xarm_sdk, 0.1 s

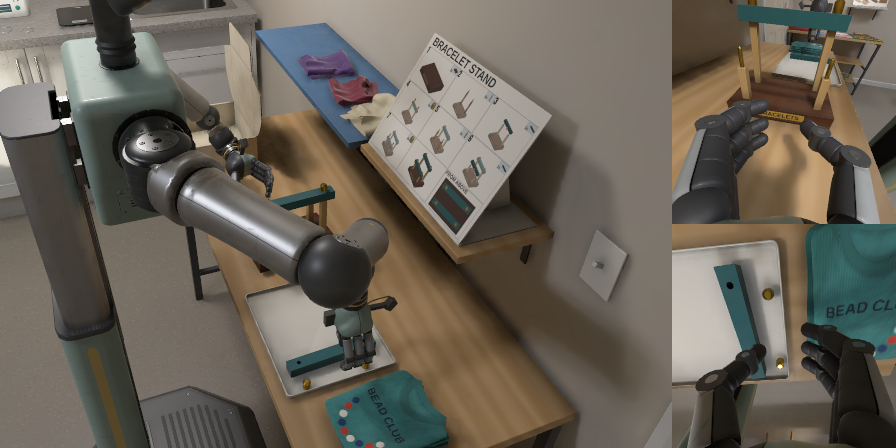R 380 -332 102, 0 -1 -100, -1 -100 1, 40, tips 0 -30 145, 23 28 147, 0 28 146, -23 28 147. L 385 310 90, 20 -94 -26, -98 -21 0, 36, tips 0 28 144, 23 -26 147, 0 -26 146, -23 -26 146. Base. Camera -17 -1105 1113, 33 72 -61, 92 -39 3
right.set_servo_cartesian([379.6, -332.4, 101.7, 179.7, -0.1, -0.5])
right.set_gripper_position(271)
right.move_thumb(0.0, -30.1, 144.9)
right.move_index(23.0, 27.8, 146.6)
right.move_middle(0.0, 27.8, 146.5)
right.move_ring(-23.0, 28.0, 146.6)
left.set_servo_cartesian([385.3, 309.8, 89.7, 179.8, -74.9, -77.8])
left.set_gripper_position(243)
left.move_thumb(0.0, 27.9, 144.4)
left.move_index(23.0, -26.0, 146.6)
left.move_middle(0.0, -25.8, 146.4)
left.move_ring(-23.0, -25.9, 146.5)
base.move(0.0, 0.0, 0.0)

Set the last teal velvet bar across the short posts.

right.set_servo_cartesian([379.4, -333.1, 101.5, 179.7, -0.1, -0.5])
right.set_gripper_position(269)
right.move_thumb(0.0, -30.3, 144.9)
right.move_index(23.0, 27.5, 146.7)
right.move_middle(0.0, 27.6, 146.8)
right.move_ring(-23.0, 28.2, 147.0)
left.set_servo_cartesian([385.0, 303.3, 90.2, 179.9, -75.0, -77.8])
left.move_thumb(0.0, 28.7, 144.1)
left.move_index(23.0, -26.1, 146.5)
left.move_middle(0.0, -25.6, 146.3)
left.move_ring(-23.0, -25.6, 146.4)
base.move(0.0, 4.0, 0.0)
